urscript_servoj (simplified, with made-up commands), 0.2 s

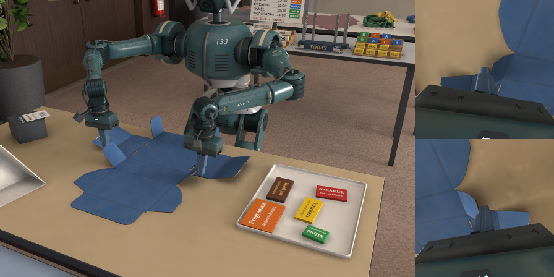R joints 91 33 -99 75 96 -80 42, 554 -188 53, 0 6 -100, -1 -100 -6, 0. L joints 87 34 -92 76 91 -81 41, 559 189 49, 3 -8 -100, -1 -100 8, 0. Torso joints 304. Base. Camera 1531 695 709, -80 -40 -45, -44 90 -1
right: servoj([1.5946, 0.5803, -1.7360, 1.3150, 1.6744, -1.3936, 0.7309])
right: rq_move(255)
left: servoj([1.5108, 0.6010, -1.6112, 1.3202, 1.5831, -1.4175, 0.7096])
left: rq_move(255)
set_torso([0.304])
set_base([0.000, 0.000, 0.0000])

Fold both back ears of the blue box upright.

right: servoj([1.6081, 0.5335, -1.7204, 1.3065, 1.6839, -1.4148, 0.7684])
left: servoj([1.5259, 0.5550, -1.5982, 1.3185, 1.5912, -1.4388, 0.7479])
